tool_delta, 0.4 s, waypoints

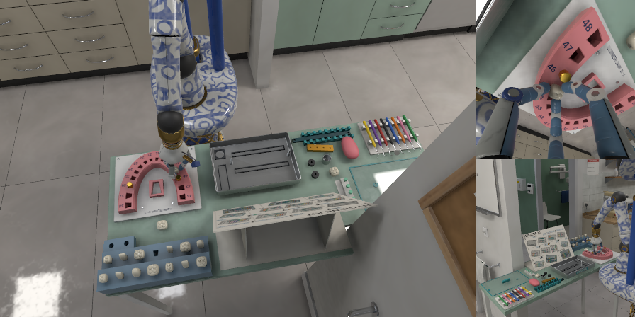R -213 968 511, -11 99 -8, -90 -13 -42, 23, tips 0 -19 146, 17 10 147, -17 11 146. Base. Camera 1030, 0 87 50, 100 0 0

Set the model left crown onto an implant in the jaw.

R502501479500500498501t500499500i501501499m500500500 B500500500
